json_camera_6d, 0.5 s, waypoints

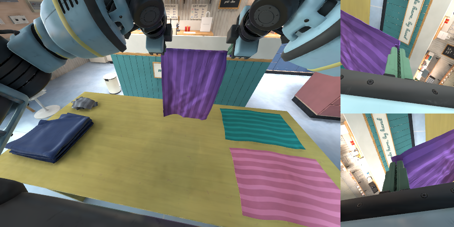R 218 -225 403, 12 -11 99, -9 99 12, 2. L -27 -250 432, 13 -10 99, 8 -99 -12, 3. Base. Head 9 43. Camera 1368, 0 -73 -68
{"right": {"position": [0.218, -0.225, 0.403], "rotation": [0.988, 0.103, -0.112, -0.089, 0.989, 0.120], "gripper": 0.002}, "left": {"position": [-0.027, -0.250, 0.432], "rotation": [-0.988, -0.098, 0.120, 0.084, -0.990, -0.116], "gripper": 0.003}, "base": [0.000, 0.000, 0.000], "head": [0.149, 0.749]}

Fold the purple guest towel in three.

{"right": {"position": [0.216, -0.179, 0.428], "rotation": [0.989, 0.105, -0.109, -0.106, 0.994, -0.004], "gripper": 0.000}, "left": {"position": [-0.030, -0.204, 0.456], "rotation": [-0.988, -0.098, 0.119, 0.099, -0.995, 0.002], "gripper": 0.004}, "base": [0.000, 0.000, 0.000], "head": [0.149, 0.749]}
